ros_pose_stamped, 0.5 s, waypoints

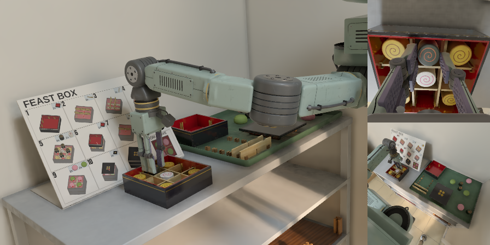R 596 409 62, 0 0 -100, 8 -100 0, 33. Base. Camera -222 1027 458, 71 -64 -28, -69 -72 -10
pose: {position: {x: 0.5956, y: 0.4092, z: 0.0623}, orientation: {x: 0.999, y: 0.040, z: -0.001, w: 0.001}}
gripper: {position: 0.0327}
base: {forward: 0.0000, left: 0.0000, turn_left: 0.000}

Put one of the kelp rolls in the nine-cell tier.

pose: {position: {x: 0.5959, y: 0.4095, z: 0.0568}, orientation: {x: 0.999, y: 0.040, z: 0.003, w: 0.003}}
gripper: {position: 0.0358}
base: {forward: -0.0003, left: 0.0002, turn_left: 0.000}
